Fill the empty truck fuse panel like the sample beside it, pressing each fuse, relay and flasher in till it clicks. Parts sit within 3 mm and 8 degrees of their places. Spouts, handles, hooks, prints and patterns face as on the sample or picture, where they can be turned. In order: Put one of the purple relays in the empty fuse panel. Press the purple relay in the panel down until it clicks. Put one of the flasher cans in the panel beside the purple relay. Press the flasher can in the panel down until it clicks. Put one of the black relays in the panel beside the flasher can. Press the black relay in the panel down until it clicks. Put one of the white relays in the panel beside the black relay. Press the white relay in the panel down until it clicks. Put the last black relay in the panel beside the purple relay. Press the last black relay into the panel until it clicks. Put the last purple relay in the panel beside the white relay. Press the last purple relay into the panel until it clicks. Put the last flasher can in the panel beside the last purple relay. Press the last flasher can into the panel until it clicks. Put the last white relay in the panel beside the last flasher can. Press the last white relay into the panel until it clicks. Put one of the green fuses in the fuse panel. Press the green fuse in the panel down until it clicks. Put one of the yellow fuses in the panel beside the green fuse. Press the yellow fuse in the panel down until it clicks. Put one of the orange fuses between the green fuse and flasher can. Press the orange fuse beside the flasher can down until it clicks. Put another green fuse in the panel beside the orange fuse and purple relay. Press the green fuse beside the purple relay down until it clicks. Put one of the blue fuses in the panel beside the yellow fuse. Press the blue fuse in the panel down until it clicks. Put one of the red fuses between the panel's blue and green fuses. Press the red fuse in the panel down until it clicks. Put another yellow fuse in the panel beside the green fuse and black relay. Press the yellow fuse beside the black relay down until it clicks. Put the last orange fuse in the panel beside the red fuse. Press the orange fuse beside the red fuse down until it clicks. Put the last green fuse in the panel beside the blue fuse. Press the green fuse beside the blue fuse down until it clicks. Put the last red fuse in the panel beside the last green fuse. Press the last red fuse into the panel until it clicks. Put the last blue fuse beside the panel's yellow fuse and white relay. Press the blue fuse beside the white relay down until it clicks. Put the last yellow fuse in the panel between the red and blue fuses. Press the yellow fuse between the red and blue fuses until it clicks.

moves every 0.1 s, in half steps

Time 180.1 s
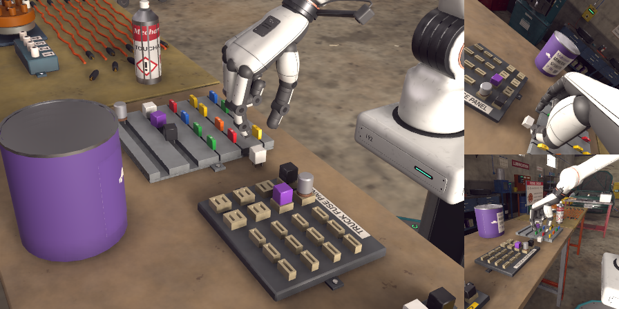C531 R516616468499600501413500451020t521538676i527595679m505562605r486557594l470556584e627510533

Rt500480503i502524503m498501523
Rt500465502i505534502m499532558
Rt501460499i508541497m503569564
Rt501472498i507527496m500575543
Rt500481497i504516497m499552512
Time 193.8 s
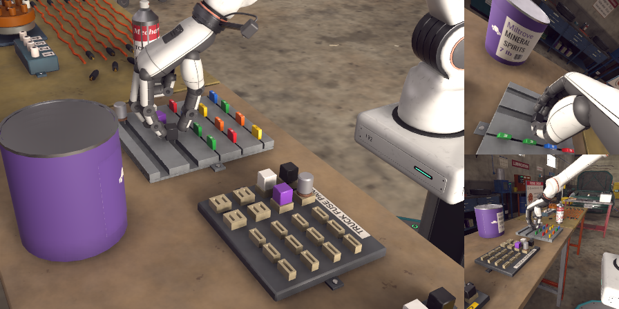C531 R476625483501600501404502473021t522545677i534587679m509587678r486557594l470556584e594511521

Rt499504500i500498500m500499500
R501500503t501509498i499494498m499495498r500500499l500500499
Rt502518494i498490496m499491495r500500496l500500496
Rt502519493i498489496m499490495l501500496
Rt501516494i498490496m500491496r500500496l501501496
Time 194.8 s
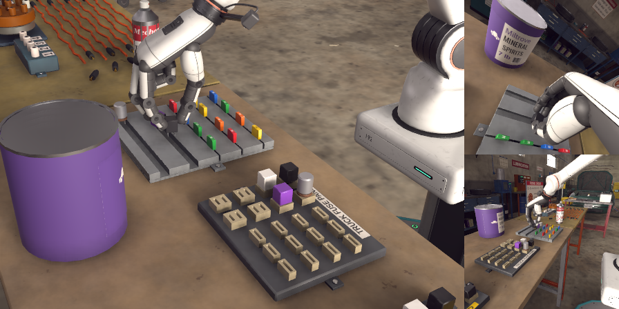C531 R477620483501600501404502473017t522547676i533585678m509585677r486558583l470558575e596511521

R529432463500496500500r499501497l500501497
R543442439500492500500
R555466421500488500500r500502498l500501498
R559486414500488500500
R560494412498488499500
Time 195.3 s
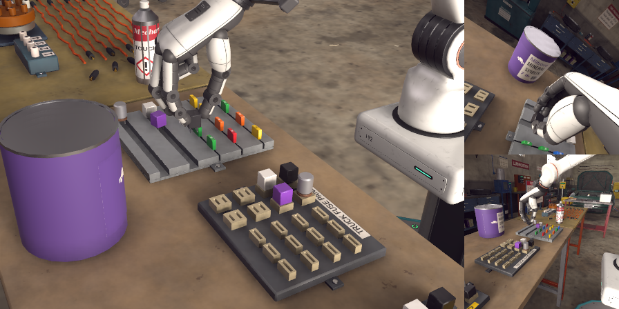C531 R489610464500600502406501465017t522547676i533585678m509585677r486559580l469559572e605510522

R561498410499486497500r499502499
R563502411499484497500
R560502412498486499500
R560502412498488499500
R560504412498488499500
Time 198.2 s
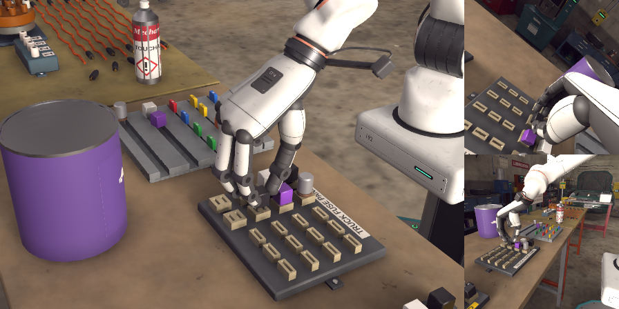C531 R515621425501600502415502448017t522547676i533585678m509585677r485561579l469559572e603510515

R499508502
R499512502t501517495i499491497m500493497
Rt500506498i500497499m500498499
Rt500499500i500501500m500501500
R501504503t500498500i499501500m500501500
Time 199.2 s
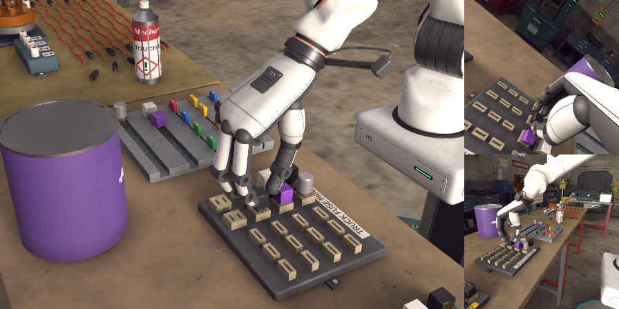C531 R515620425501600502415502448023t522544676i533589678m509588678r485561579l469559572e603511515

R494468499499502502500r501500500l499500500
R485470494t499500500i500501500m500501500r501498505l500498505
R476482490499504502500
R474492489r500496506l501497508
R483504493r499498507l501500505
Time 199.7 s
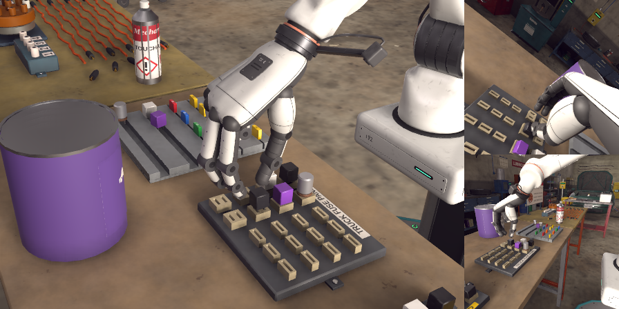C531 R510615423500600501413501450024t521544676i533589678m509589678r486557586l469556579e602511513

R494512499499502502500r499499506l500501504
R501524503t500499500r500501505l501500502
R502534505r500500503l501500502
R499540506r500500503l501499502
R500552509
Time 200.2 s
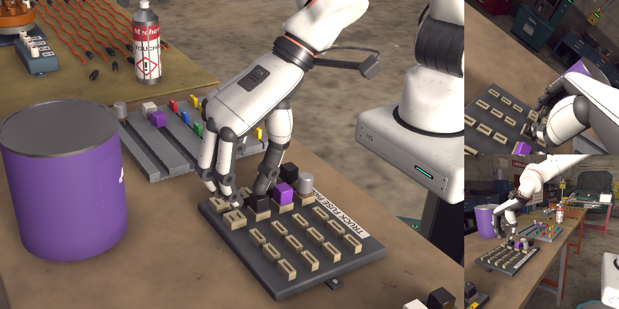C531 R509619423500600500413500451025t521543676i533589678m509589678r486557593l470556583e600511512

R501550507t500500501
Rl501499501
Rt501498502
R497548510
R497544510t502497503
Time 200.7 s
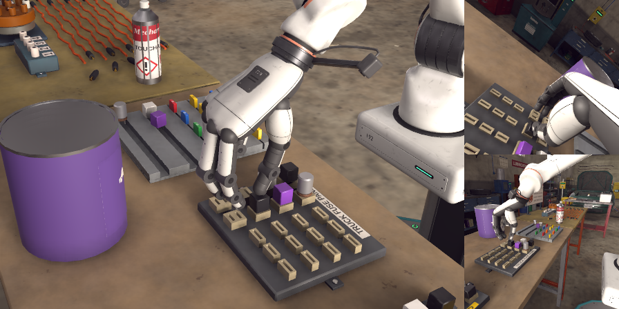C531 R510619423502600500413502450023t520545675i533589678m509589678r486557594l470555585e600511511

R496522507
R495498504t503493503i500503500m500503500
R494484508t502491502
R492472520500498504500t502492501
R477468549t500499499m500501500
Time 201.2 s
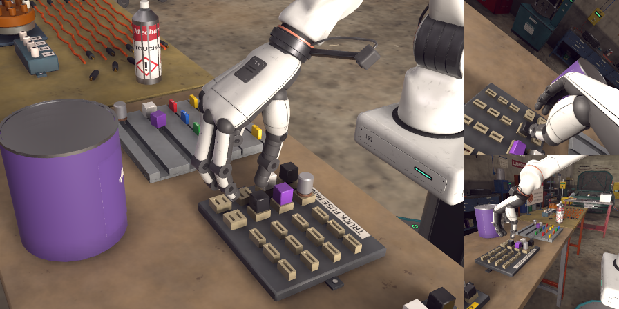C531 R508616425500600502413501450034t523537678i533592678m509592678r486557594l470555585e601511513

R461472574499496502500t499502499
R448482595500494500500t499503499
R444490606500492500500
R442498610500492500500
R442500610500492500500
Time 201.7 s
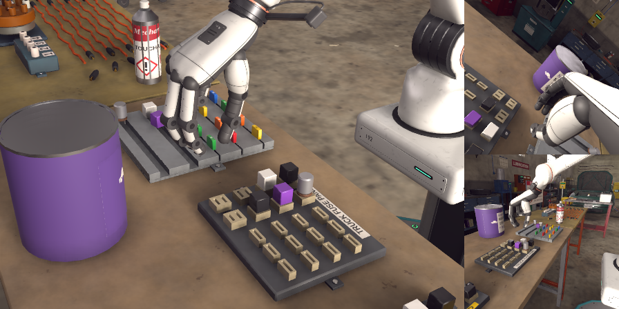C531 R494613452500600501417501445031t522540677i533592678m509593678r486557594l470555585e603510520

R441498607502492501500
R442498605502492501500
R442500610503490499500
R444502606503490499500
R445506604502492501500
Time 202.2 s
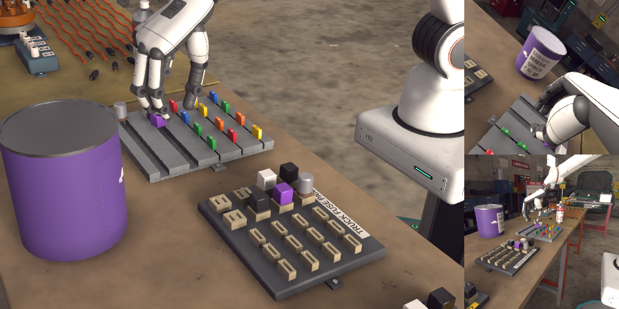C531 R478613480501600501422501438031t522540677i533592678m509593678r486557594l470555585e596511523

R450512596502494501500
R459522578
R469530558503498499500
R483534532
R493528512
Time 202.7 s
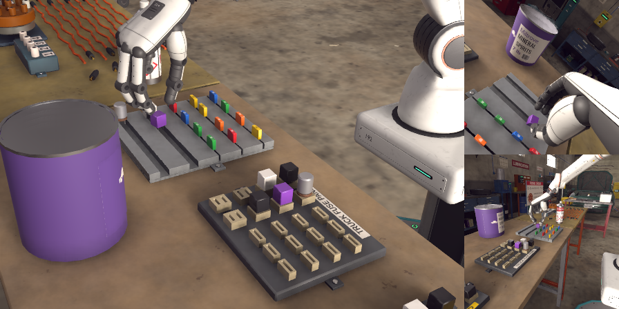C531 R469620496502600501423502436031t522540677i533592678m509593678r486557594l470555585e585514525

R501514503
R503502499501498503500
hold
hold
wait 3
R503498499
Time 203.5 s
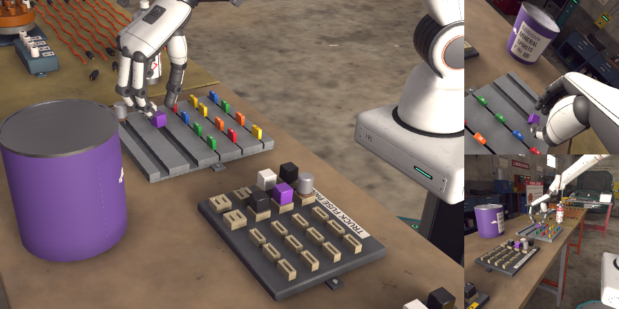C531 R469621496501600502424502435031t522540677i533592678m509593678r486557594l470555585e585514525

hold
hold
hold
R502506501
R504514502500498500500
R504518502500496500500
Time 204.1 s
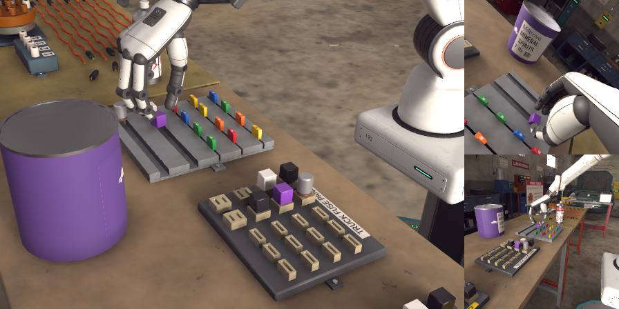C531 R469623496501600502424502435031t522540677i533592678m509593678r486557594l470555585e584514525

R502516501t500504500i500497500m500497500
R500512500t500506500i500495500m500495500
Rt499506500i500495500m500495500
R503500499t499506500i500495500m500495500
Rt500505498i500498499m500498499
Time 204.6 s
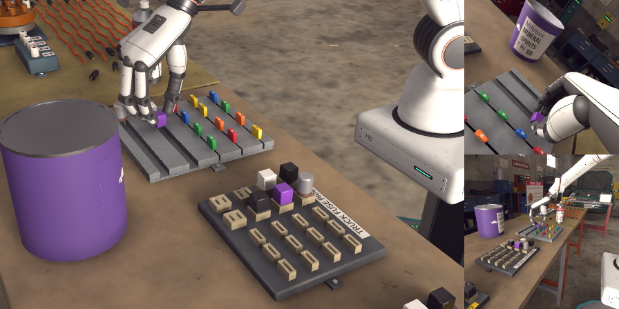C531 R469626496501600502425502434020t521546677i533587678m509588678r486557594l470555585e583515525

Rt502514495i499494498m500494497r500501497l500500497
Rt503523492i498489496m499490495r500500496l501500496
Rt502523492i498488496m499489495r500500496
Rt502525491i498487495m499488495r500500496l501501496
Ri498486495r500500496
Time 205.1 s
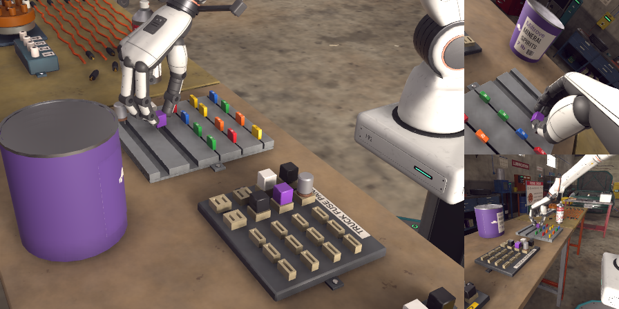C531 R469626496501600502425502434017t522549676i533587678m508587677r486557589l470556580e583515525

R502494501r500501496l501501497
R502478501r500501496l500501497
R504458497
R514438482t502525491r499501496l500501497
R527430462500502500500
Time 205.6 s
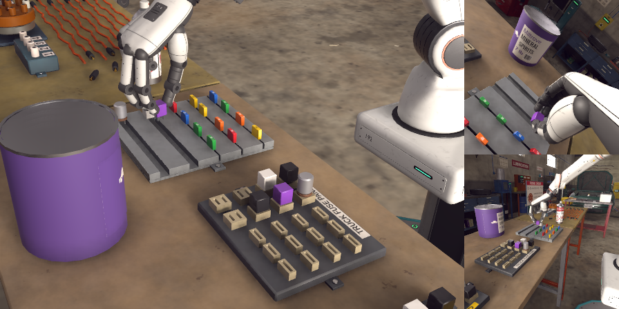C531 R470618494501600501425502434017t522549676i533587678m508587677r486558583l470558575e587513525

R544444437500506500500r500501497l500501498
R556472419500506500500
R562490408500506500500r500502498l500501499
R563496407500508500500
R562498408500508500500
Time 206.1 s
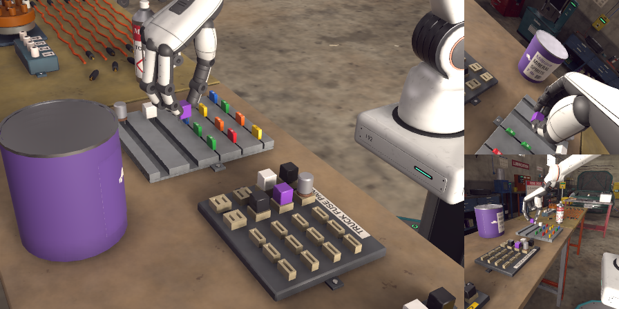C531 R484610473500600502421502439017t522549676i533587678m508587677r486560580l469559573e601510523

R562498408498508499500r499502499
R561498410498510499500
R563500407498510499500
R562502408496508500500
R560508412496506500500
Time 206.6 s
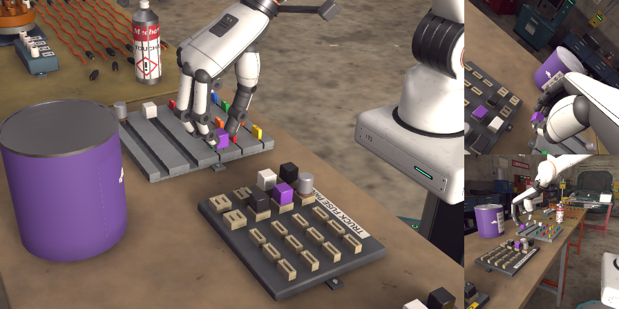C531 R501610448500600502416501445017t522549676i533587678m508587677r485561579l469559572e608509522

R551522425498506499500
R539536444498504499500
R520538470
R506532492
R501518503
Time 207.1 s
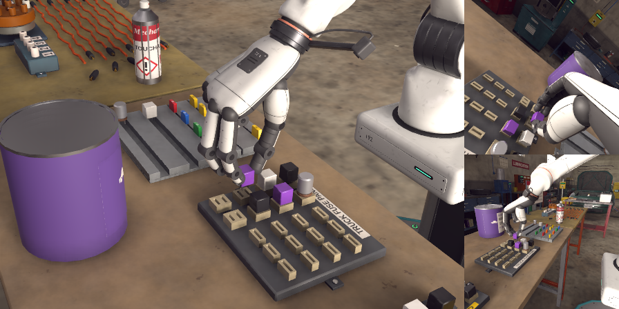C531 R509619435500600502415501448017t522549676i533587678m508587677r485561579l469559572e605510519

hold
hold
hold
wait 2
R499498502
R498498504
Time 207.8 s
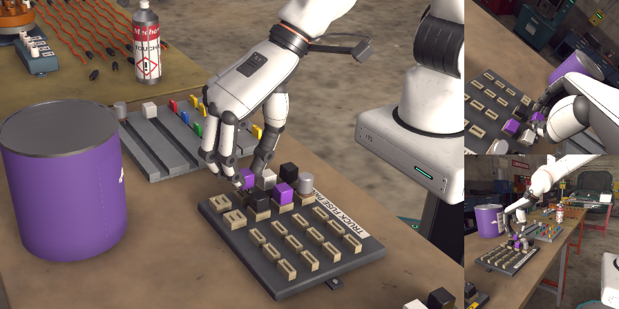C531 R510619435500600501415501448017t522549676i533587678m508587677r485561579l469559572e605510519

hold
hold
hold
R502500501
R504502502499498502500
R504506502
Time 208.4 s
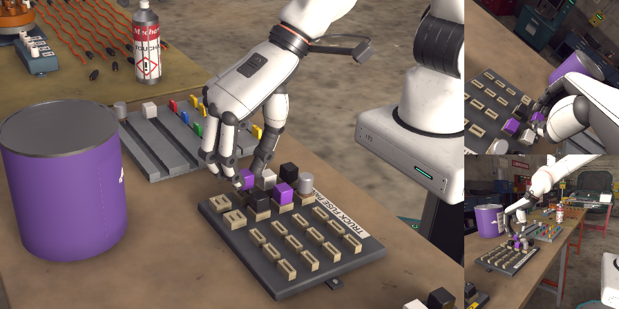C531 R510620436499600501415500447017t522549676i533587678m508587677r485561579l469559572e605510519

R501506503
R499506502
R501506503
R501506503
hold
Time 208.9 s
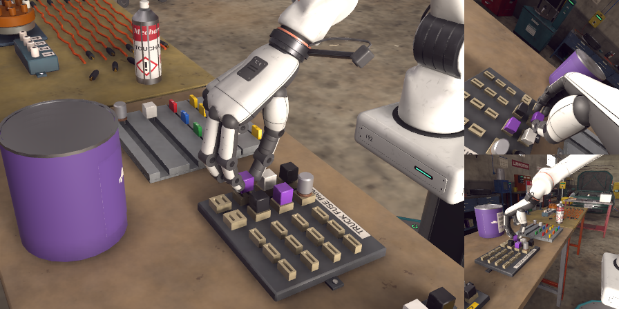C531 R510621436499600500415500447017t522549676i533587678m508587677r485561579l469559572e605510518

hold
R502508501
R502514501t501519494i499489497m500491497
R501512503t500506498i500496499m500497499
Rt500499500i500501500m500501500
R499504502t500499500i499501500m500501500
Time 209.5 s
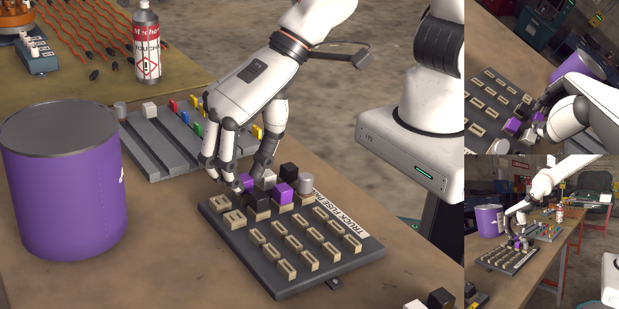C531 R509622435499600500415499447018t522548676i534588678m508588677r485561579l469559572e604510518

R499502502t500498500i499501500m500501500
R501500503t500499500
R501496503
R501486503
R499474502t499498500
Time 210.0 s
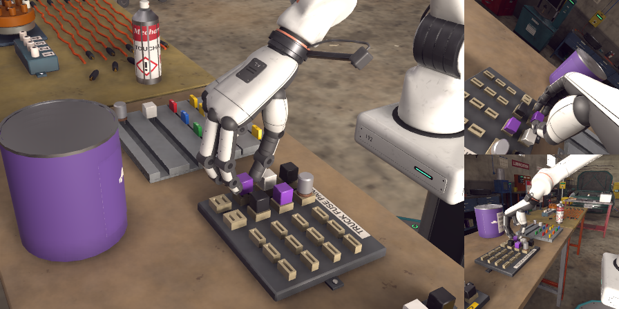C531 R509621435499600501415500447021t522547676i533590678m508589678r485561579l469559572e605510518

R495466497500502500500i500499499
R486470493500504500500t500499500r501499502l500499502
R478482491501506498500t500498501i501500500r501500505l499500504
R472494490501506498500i501501501m500501500r500499506l500497507
R480504492500504500500r500495506l502496506
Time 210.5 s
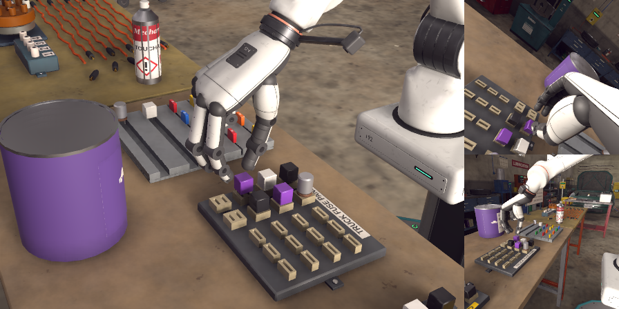C531 R505615433500600501413501450024t521544676i534589678m508589677r486561584l468558577e603510516

R495514497t500499500r500496506l502497505
R501522503r500499506l502499504
R502532505r499501505
R501542507r500500503l500500502
R500554509r500500502
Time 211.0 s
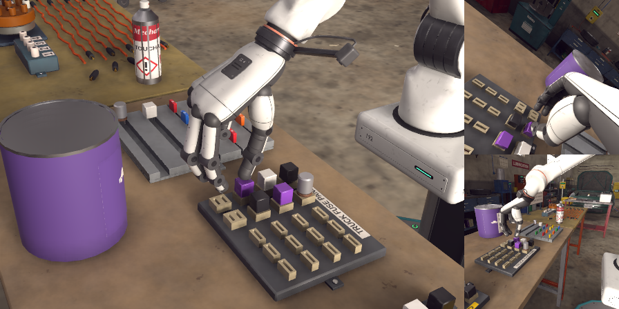C531 R504619433500600501413500451025t522543676i534590678m508590677r486557593l470555584e600511515

R500550509t499500501
R500550509
hold
hold
R499522506t500498502
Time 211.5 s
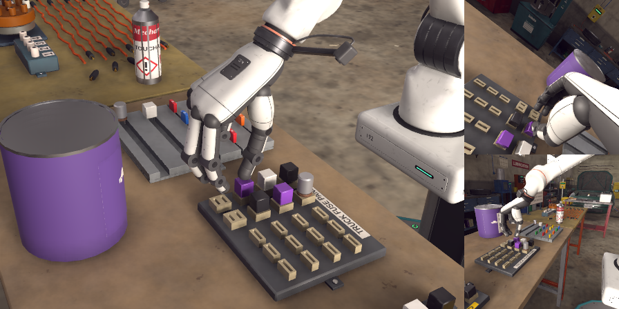C531 R504619433502600500413502450024t521544675i534590678m508590677r486557594l470555584e600511514

R497498505t500495502i500502500m500502500
R493482510499502506500t501493502
R487470520499506506500i500502500
R468466544500512504500t500499500
R448474570498516504500t500501499
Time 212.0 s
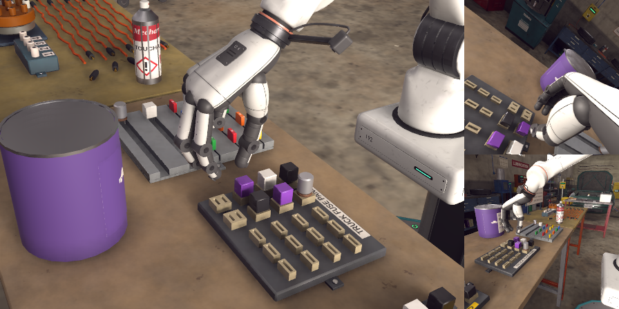C531 R500615437500600501411501455031t521539678i534592678m509592677r486557594l470555584e602511517

R433484589499522502500
R426492597499528502500
R424496600501532503500
R425498599501534503500
R426498597503534504500
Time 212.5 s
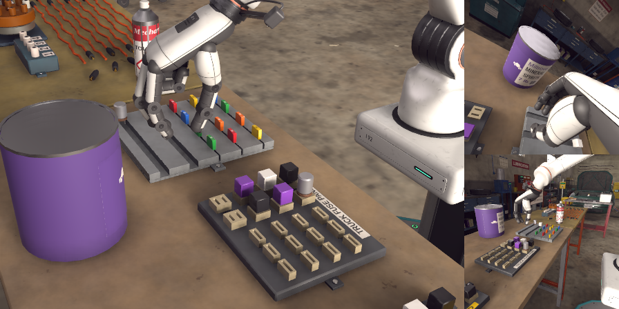C531 R481612462499600500402499479030t521540677i534592678m508592678r486557594l470555584e599511519

R426500597503534504500
R426498597502534505500
R424500600503534504500
R426502597503530504500
R430506590503526504500
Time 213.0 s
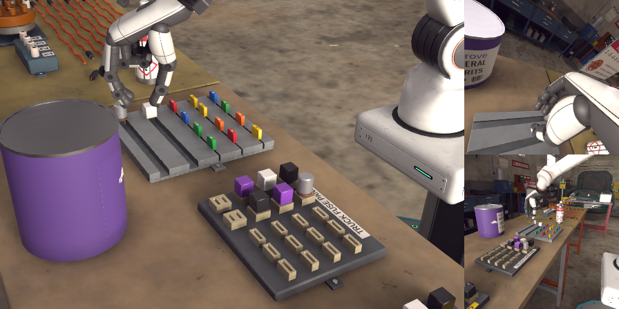C531 R461613488498600500400498509030t521540677i534592678m508592678r486557594l470555584e589513519

R440514579503522504500
R455522560503514504500
R474526536503508504500
R490526515
R498514504502502501500
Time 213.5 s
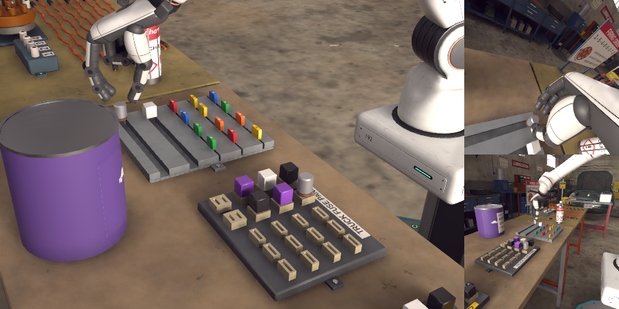C531 R450619502497600501402496521030t521540677i534592678m508592678r486557594l470555584e580516519

R502504501502502501500
hold
hold
hold
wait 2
R503500499
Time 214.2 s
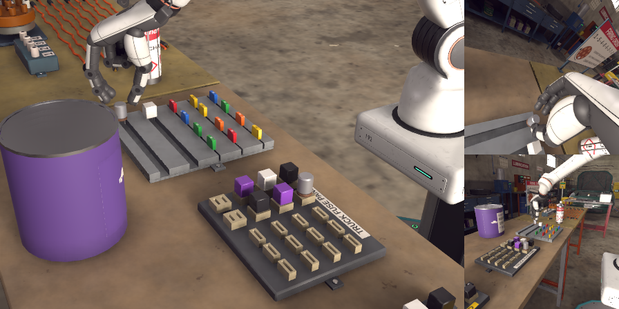C531 R450620502496600502403496522030t521540677i534592678m508592678r486557594l470555584e580516519

hold
hold
hold
R502504501
R502510501
R502516501
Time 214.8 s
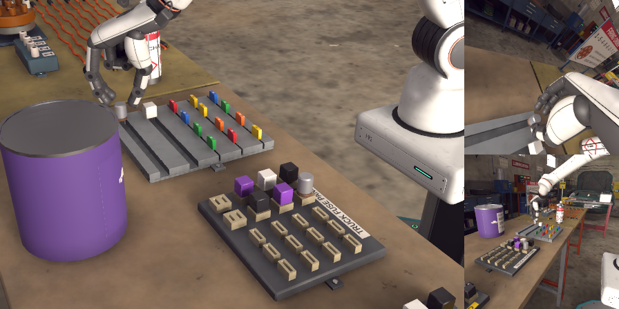C531 R450621501496600502403496522030t521540677i534592678m508592678r486557594l470555584e579517519

R502514501t500503500i500497500m500498500
R502510501t500508500i500491500m500492500
R502504501t500505500i500495500m500496500
Rt500508498i499496499m500497499r500500499l501501499
Rt501517495i498492497m500493497r500500496l501501497
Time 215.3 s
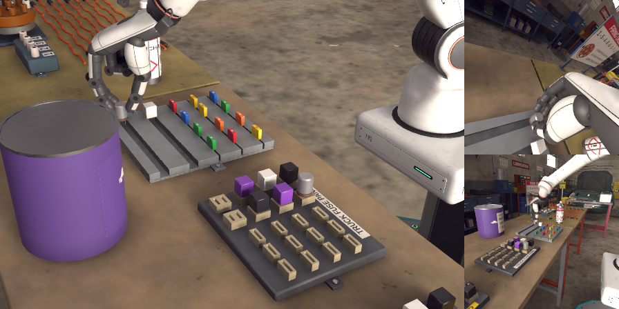C531 R450624501496600502403496522018t522547676i534586678m508587677r486557593l470555584e578517519

Rt502526491i498487495m500488495l501501496
Rt502525491i498486495m500487495r500500496l501501496
Rr500500496l501501496
Rr500500496
Rr500501496l500501497
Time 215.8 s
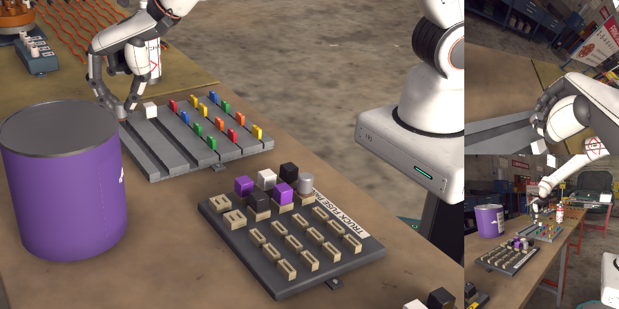C531 R450624501496600502403496522014t522550676i534584677m509586677r486557587l470557578e578517519

R502496501r500501496l500501497
R502482501
R504464497r499501496l500501497
R515442481
R529432461
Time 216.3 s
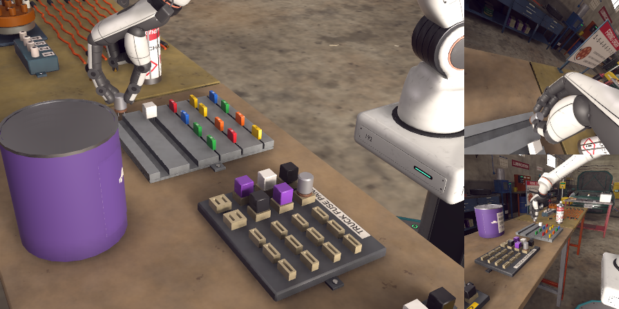C531 R451617500496600502403496522014t522550676i534584677m509586677r486558581l469559573e581516519

R548442435r500502499l500501499
R563464415
R569486403
R571494400r499502499
R574500399498500499500
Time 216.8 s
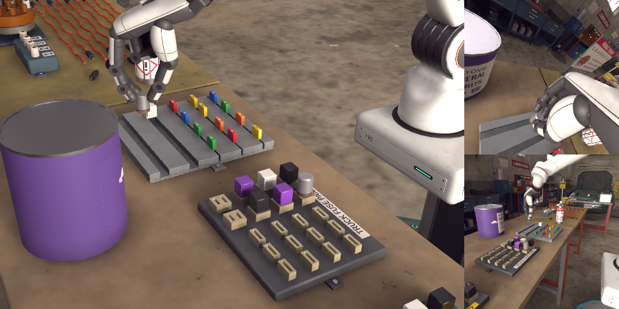C531 R467608478495600502403495522014t522550676i534584677m509586677r486561580l469560572e592512516

R572500402
R572502402
R569500403
R571502400
R571502400i498489497m499486494
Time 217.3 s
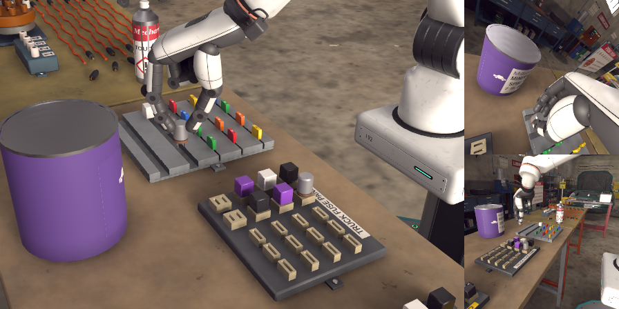C531 R486608451494600502403494523013t522550675i534583677m509586678r485561579l469560572e597512512

R568506405
R564514414498498499500
R549528433
R533538454
R516536479
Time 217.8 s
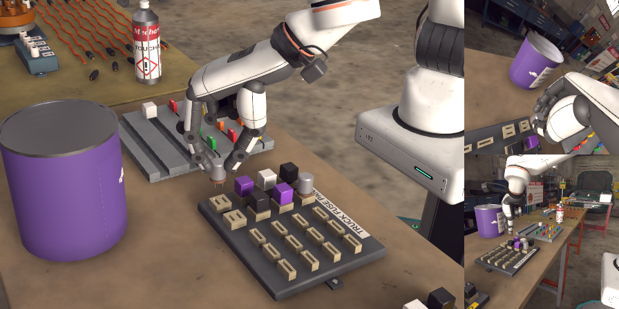C531 R500614431494600502403494522013t522550676i534583678m509586677r485561579l469560572e596514504

R505530496
R501516503
hold
hold
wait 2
R499498502
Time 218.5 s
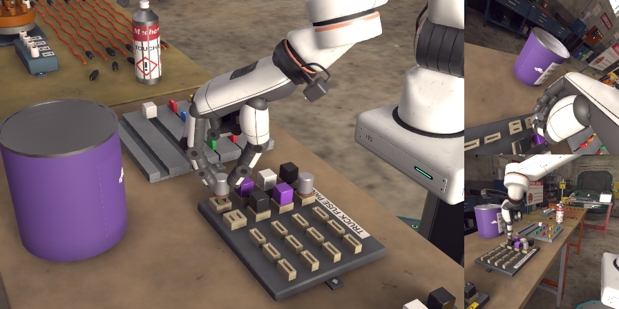C531 R501618430495600502403495522013t522550676i534583678m509586677r485561579l469560572e596514502

R498498504
hold
hold
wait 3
R501502503
R501504503
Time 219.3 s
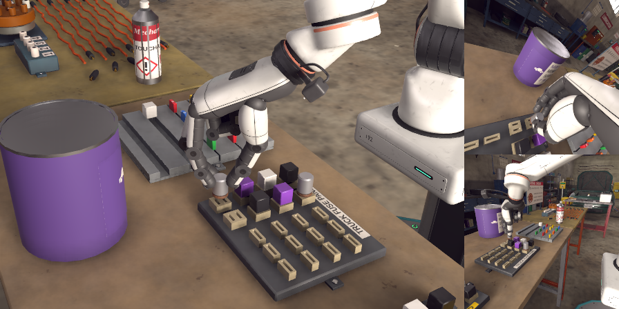C531 R500618430495600502403494522013t522550675i534583678m509586677r485561579l469560572e595514502

R501508503
R501510503
hold
hold
R503508504498490499500t503523492i498489496m499485493
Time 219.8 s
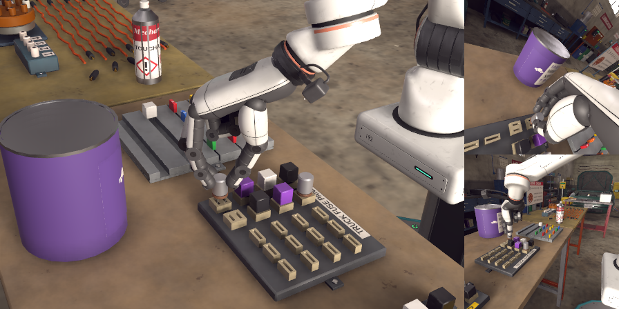C531 R500618430494600501402494521013t521550675i534583678m509586677r485561579l469560572e595514502

R503506504496480498500
R503506504498484499500
R503506504
hold
hold
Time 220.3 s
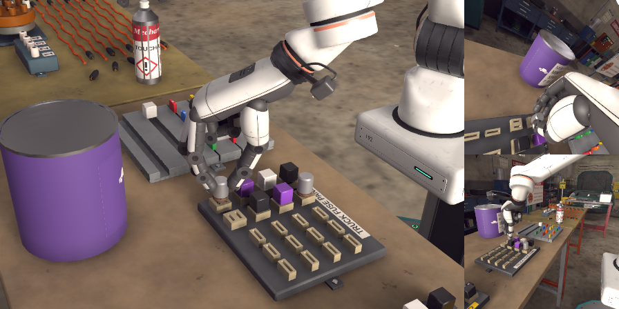C531 R501620430495600500401495512013t521550676i534582677m508586677r485561579l469560572e597514505

R501504503498500499500
R501510503t503518494i498493497m500489495
Rt501506498i499497499m500496498
R501500503t500499500i500501500m500501500
R501498503t500499500i500501500
